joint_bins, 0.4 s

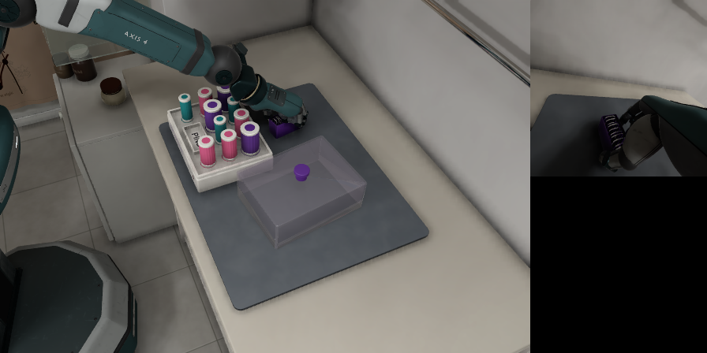R joints -2 38 87 13 32, 748 56 37, 13 32 -94, 92 -39 0, 32, tips 16 15 125, 15 80 126, 6 44 74. Torso joints 475. Base. Camera 562 -725 773, 12 64 -76, 99 -17 1

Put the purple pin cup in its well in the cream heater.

127 132 117 142 100 52 128 131 127 129 123 127 128 128 126 128 128 128 128
